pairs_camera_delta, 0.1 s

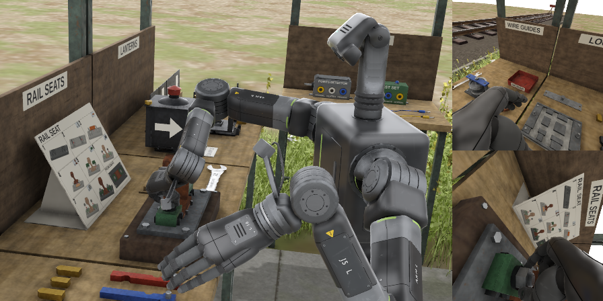R -157 141 1674, 20 57 79, -91 -19 36, 15, tips 10 25 124, 16 65 124, 6 45 62, -10 43 56, -22 42 51. L -47 173 988, -44 55 71, 79 -15 60, 96, tips 15 12 123, 21 -106 124, 4 -106 125, -13 -107 122, -28 -104 102. Base. Camera 794, 6 -95 -31

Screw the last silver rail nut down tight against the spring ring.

R: position x=+0 y=-1 z=-1 rotation rx=-0.3 ry=+5.4 rz=+1.0 grip=-15 thumb thumb_x=+17 thumb_y=+49 thumb_z=-27 index index_x=+8 index_y=-41 index_z=-21 middle middle_x=+0 middle_y=+0 middle_z=+0 ring ring_x=+0 ring_y=+0 ring_z=+0 little little_x=+0 little_y=+0 little_z=+0 | L: position x=+0 y=+0 z=+0 | base forward=+0 left=+0 turn_left=+0.0
